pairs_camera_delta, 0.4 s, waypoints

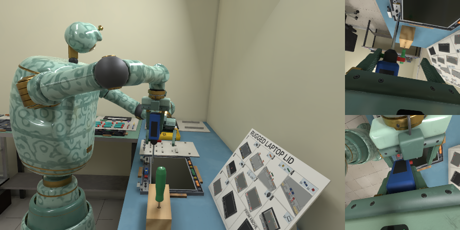R -73 49 954, -7 97 21, 100 8 -3, 42. L -51 111 961, -8 70 -71, 100 8 -4, 97. Base. Camera 488, 7 -97 -21

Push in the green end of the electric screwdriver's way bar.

R: position x=+0 y=-1 z=+0 rotation rx=-0.2 ry=-0.5 rz=+0.0 grip=-10 | L: position x=+0 y=-1 z=-1 rotation rx=+0.3 ry=-0.1 rz=+0.1 | base forward=+13 left=+75 turn_left=-0.1
